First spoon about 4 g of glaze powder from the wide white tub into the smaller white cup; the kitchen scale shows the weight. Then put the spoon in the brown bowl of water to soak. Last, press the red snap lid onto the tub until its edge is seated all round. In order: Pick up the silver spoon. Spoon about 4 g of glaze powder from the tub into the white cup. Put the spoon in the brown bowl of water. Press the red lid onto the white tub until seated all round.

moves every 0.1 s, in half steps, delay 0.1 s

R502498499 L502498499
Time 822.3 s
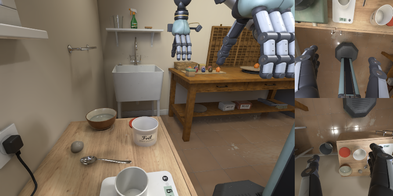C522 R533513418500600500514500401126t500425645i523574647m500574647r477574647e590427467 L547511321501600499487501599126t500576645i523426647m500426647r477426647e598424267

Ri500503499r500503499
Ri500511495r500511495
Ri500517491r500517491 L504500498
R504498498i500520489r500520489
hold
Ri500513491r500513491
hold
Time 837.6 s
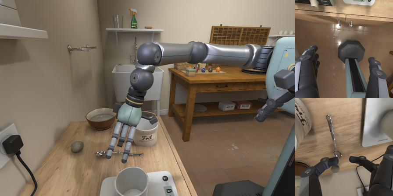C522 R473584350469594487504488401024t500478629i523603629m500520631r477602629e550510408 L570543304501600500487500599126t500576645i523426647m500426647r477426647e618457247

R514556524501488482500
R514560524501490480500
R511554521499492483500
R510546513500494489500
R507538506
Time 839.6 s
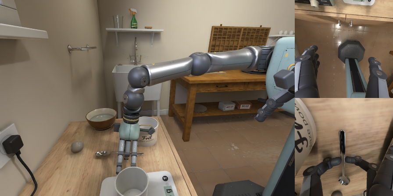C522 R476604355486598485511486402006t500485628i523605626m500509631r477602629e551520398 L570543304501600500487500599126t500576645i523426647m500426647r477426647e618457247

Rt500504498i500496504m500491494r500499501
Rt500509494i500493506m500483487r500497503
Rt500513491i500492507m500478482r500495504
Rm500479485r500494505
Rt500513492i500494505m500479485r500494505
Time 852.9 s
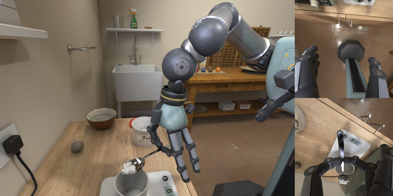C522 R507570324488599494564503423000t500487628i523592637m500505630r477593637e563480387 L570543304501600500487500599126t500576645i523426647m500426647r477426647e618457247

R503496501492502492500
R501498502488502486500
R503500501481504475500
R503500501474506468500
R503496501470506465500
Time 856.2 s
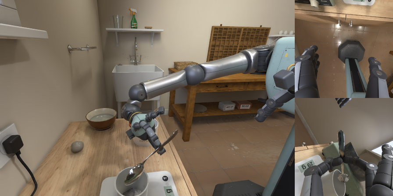C522 R505563320542498409461409484000t500487628i523595635m500505630r477597634e551534409 L570543304501600500487500599126t500576645i523426647m500426647r477426647e618457247

hold
R500490511504502498500
R493480520507506497500
R484468535512512497500
R479462548517516495500
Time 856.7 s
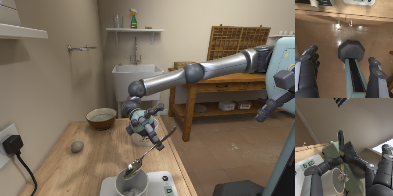C522 R503560324538502407458411481000t500487628i523595635m500505630r477597634e551533414 L570543304501600500487500599126t500576645i523426647m500426647r477426647e618457247

R467464566525522492500e499494576
R457468580530528490500e502502590
R450476588532530489500e506492584
R443482586532530489500e509472568
R439488583532530489500
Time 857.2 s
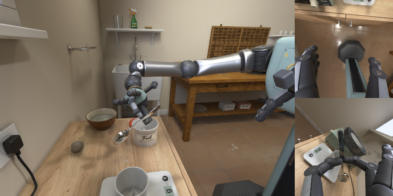C522 R489553346515526404444423471000t500487628i523595635m500505630r477597634e552530437 L570543304501600500487500599126t500576645i523426647m500426647r477426647e618457247

R438492580534532488500
R437496578534532488500e493442509
R434498577532530489500e494430492
R434502575530528490500e491426467
R432504576530528490500e489426435
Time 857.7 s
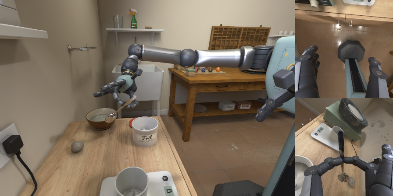C522 R470554368494553415426440469000t500487628i523595635m500505630r477597634e551514438 L570543304501600500487501599126t500576645i523426647m500426647r477426647e618457247

R439502568529526492500e491440420
R445500560526522494500e494462433
R451504555522520495500e497486451
R456508551519518494500e497506460
R466508538516514496500e498516468
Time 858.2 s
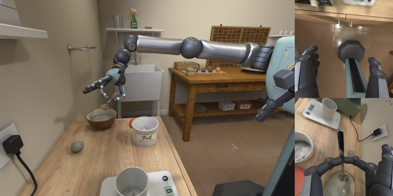C522 R454556385482571432416453474000t500487628i523595635m500505630r477597634e550505423 L570543304501600500487501599126t500576645i523426647m500426647r477426647e618456247

R479504524512508497500
R490502513506504500500
R500502506503502501500r500501499
Ri500498501
R506498500i500498502
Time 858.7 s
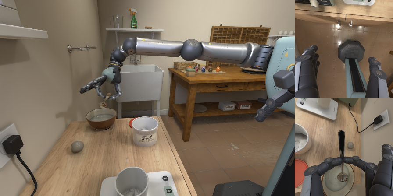C522 R451557389480575436414456475001t500487628i523595635m500506630r477596635e549507421 L570543304501600500487500599126t500576645i523426647m500426647r477426647e618457247

Ri500497502r500501499
hold
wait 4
R506500500
hold
hold
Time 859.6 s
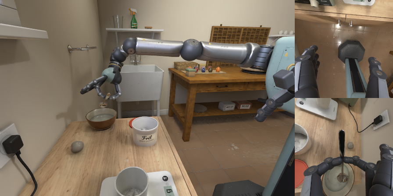C522 R451557389480575436414456474001t500487628i523592637m500506630r477594637e549507421 L570543304501600500487500599126t500576645i523426647m500426647r477426647e618457247

hold
R505508502
R506522504503498501500e500508511
R504540505503498503500e499512520
R502550506502496506500e499524513
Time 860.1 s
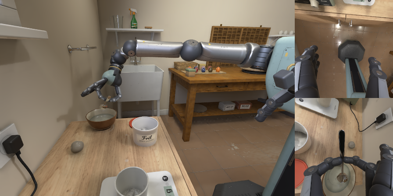C522 R451562389480575437415455473001t500487628i523592637m500506630r477594637e549508424 L570543304501600500487500599126t500576645i523426647m500426647r477426647e618457247

R504560505503496507500
R502560506505496507500
R504550505504496505500
R505538502503498503500
R503530503503500503500
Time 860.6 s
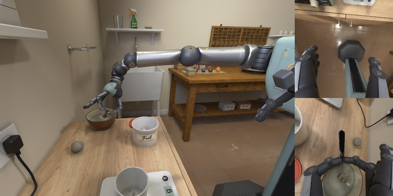C522 R450577391479577439418453469001t500487628i523592637m500506630r477594637e549515425 L570543304501600500487500599126t500576645i523426647m500426647r477426647e618457247

R503528503503500503500
R503524503503500503500
R503520503503500503500
R504510500
hold
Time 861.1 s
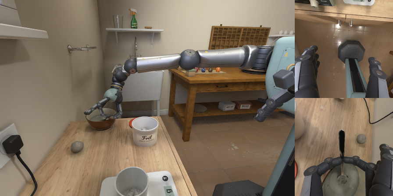C522 R450583391478578441419452467001t500487628i523592637m500506630r477594637e549519424 L570543304501600500487500599126t500576645i523426647m500426647r477426647e618457247

hold
hold
hold
Rr500502498
Rt500501500r500501499
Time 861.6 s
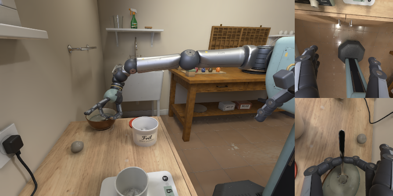C522 R450583391478578441419452467001t500487628i523592637m500506630r477593637e549519424 L570543304501600500487500599126t500576645i523426647m500426647r477426647e618457247

Rt500499500m500501500r500501500
hold
Rt500499500m500502500
Rt500498500r500501499
Rt500496500m500504500r500498501
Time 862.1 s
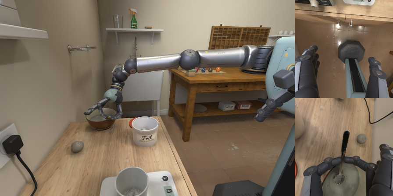C522 R450583391478578441419452467003t500486628i523592637m500507631r477594637e549519424 L570543304501600500487500599126t500576645i523426647m500426647r477426647e618457247

Rt500492501i500504498m500509500r500502499
Rt500490501i500507495m500512500r500506495
Rt500493501i500508494r500508494
Rt500497500i500505495r500506495
Rt500501500r500504497
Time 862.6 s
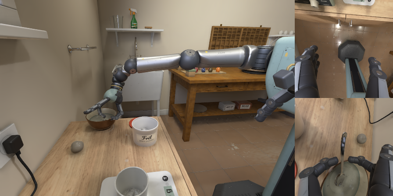C522 R450583391478578441419452467024t500477629i523597634m500519631r477598633e549519424 L570543304501600500487500599126t500576645i523426647m500426647r477426647e618457247

Rt500501500r500504496
Ri500507494
R505496502
R508486510
R511474517i500502498
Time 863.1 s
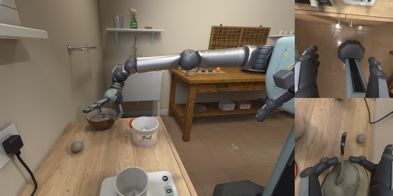C522 R450582392478578441419452467024t500478629i523603629m500520631r477602629e549518425 L570543304501600500487500599126t500576645i523426647m500426647r477426647e618457247

R514458523
R514446524
R513434521
R511432515
R509444507
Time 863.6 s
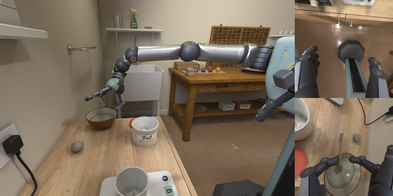C522 R452568397477578441419452467024t500478629i523603629m500520631r477602629e550507432 L570543304501600500487501599126t500576645i523426647m500426647r477426647e618457247

R508464503
R505484502
R504494500
hold
hold
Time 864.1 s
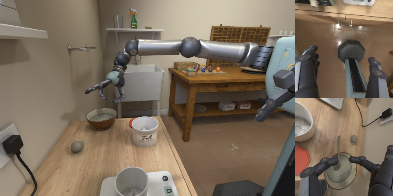C522 R452563398478578441419452467024t500478629i523603629m500520631r477602629e551504432 L570543304501600500487501599126t500576645i523426647m500426647r477426647e618457247

R504498500
hold
Rt500497503m500504503
Rt500478511m500522511
Rt500450510m500553511
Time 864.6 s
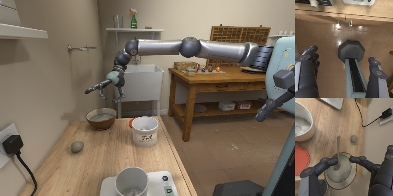C522 R452563398478578441419452467032t500474632i523603629m500525634r477602629e551504432 L570543304501600500487501599126t500576645i523426647m500426647r477426647e618457247

Rt500431498m500571499
Rt500437488m500561489
Rm500538485
Rm500516490r500500499
Rt500490492
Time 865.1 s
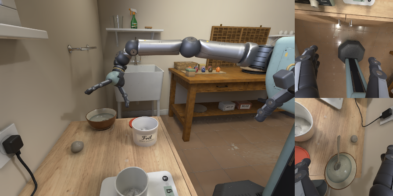C522 R452563398478578441419452467126t500402629i523603629m500601630r477602629e551504432 L570543304501600500487501599126t500576645i523426647m500426647r477426647e618457247

hold
R510500502502500499500t500502502i500496502m500497502r500497502
R520502507507502497500t500507507i500492505m500492505r500493504
R534504514515504494500t500511510i500489506m500489507r500490506
R550506521524504490500t500512509i500490506m500488507r500488507
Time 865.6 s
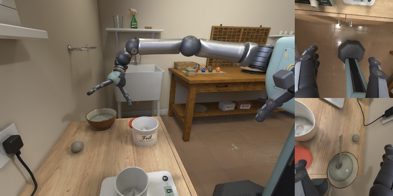C522 R456564399479581446417456466126t500403631i523595634m500595633r477595633e552501436 L570543304501600500487500599126t500576645i523426647m500426647r477426647e618457247

R565510527531504487500t500512509i500490506m500489507r500488508
R578514533538506482500t500507505i500490506m500490506r500489507e516456524
R584516535542508481500i500493505m500495504r500496503e513456505
R586516536544508482500t500505503i500495504m500495503r500496503e510458494
R578516533541506483500t500502501i500501500m500501500r500501500
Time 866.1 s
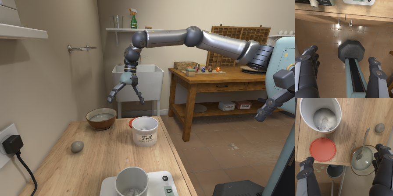C522 R476569408490597479410482460126t500414638i523584641m500584641r477583641e557489443 L570543304501600500487501599126t500576645i523426647m500426647r477426647e618457247

R565514527534506484500t500510505i500496502m500495502r500495502
R550512521527504487500t500501501i500498501m500498501r500498501
R533506512518502491500t500502501i500495502m500497501r500498501
R521502509511502495500t500509504i500492504m500494503r500494503
Rt500499500i500500501m500500501r500501500
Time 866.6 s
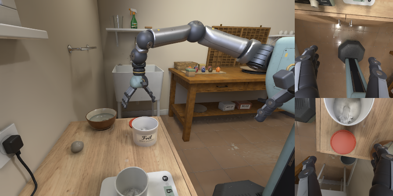C522 R488572414500600500408500462126t500419641i523579643m500580643r477580643e557486439 L570543304501600500487501599126t500576645i523426647m500426647r477426647e618457247

Rt500504502i500498501m500499500r500499500
Rt500495498i500504498m500503499r500503499
hold
hold
hold
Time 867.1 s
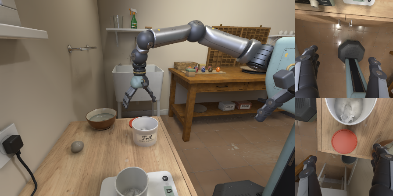C522 R488572414500600501408500462126t500418641i523580643m500581643r477581643e557486439 L570543304501600500487500599126t500576645i523426647m500426647r477426647e618457247

hold
R502500499
R499500498
hold
hold
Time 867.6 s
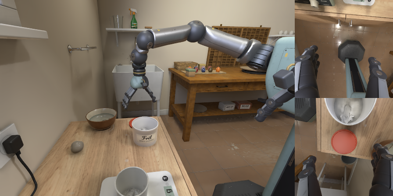C522 R488572414500600501408500461126t500417641i523581643m500581643r477581643e556486438 L570543304501600500487500599126t500576645i523426647m500426647r477426647e618457247

hold
R503510501
R503524501
R503544501
R501560502
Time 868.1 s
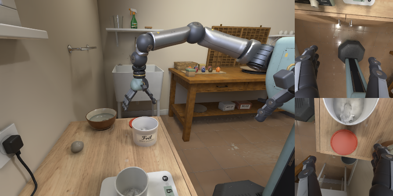C522 R488578414500600501408501462126t500417641i523581643m500581643r477581643e556489439 L570543304501600500487500599126t500576645i523426647m500426647r477426647e618457247

R501574502
R503578501
R504570500
R502556499
R502538499
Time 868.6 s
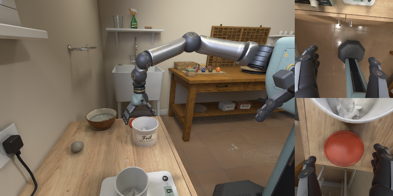C522 R487597414500600501408501462126t500417641i523581643m500581643r477581643e553500440 L570543304501600500487501599126t500576645i523426647m500426647r477426647e618457247

R503524501
R503510501
hold
hold
R503506503t500505502i500498501m500498501r500498501
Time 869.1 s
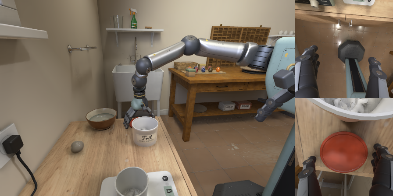C522 R487600414500600501408500462126t500417641i523581643m500581643r477581643e553502440 L570543304501600500487500599126t500576645i523426647m500426647r477426647e618457247

R505512507t500508504i500495503m500494503r500495503
R504510505t500507504r500495503
Rt500503502i500494503r500494503
Rt500504502i500493503m500495503r500493503
Ri500492503m500495503r500493503
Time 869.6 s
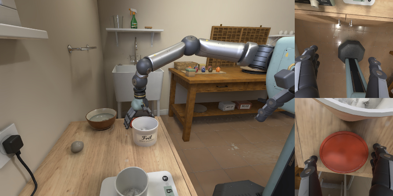C522 R487601414499600500408499462126t500420642i523579644m500579644r477579644e553503441 L570543304501600500487500599126t500576645i523426647m500426647r477426647e618457247

Ri500493503m500494503
Rm500493502
Rm500492502
Rr500495502
Rt500505502m500497501
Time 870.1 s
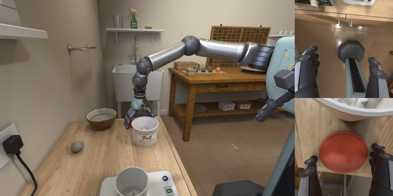C522 R487601414499600500408499462126t500420643i523577645m500575645r477577645e553503441 L570543304501600500487500599126t500576645i523426647m500426647r477426647e618457247

Rm500495501
Rt500506502m500492501
hold
Rm500491502r500499500
Ri500499500m500490502
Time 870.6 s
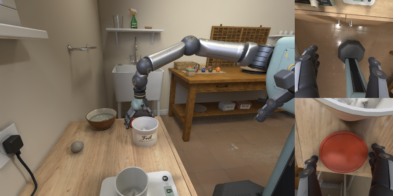C522 R487601414499600500408499462126t500422643i523577645m500572645r477576645e553503441 L570543304501600500487500599126t500576645i523426647m500426647r477426647e618457247

Rr500501500
R505506502t500506502m500490502r500501500
R505502502t500509502i500501500m500490502
Rm500490502
Rm500490502
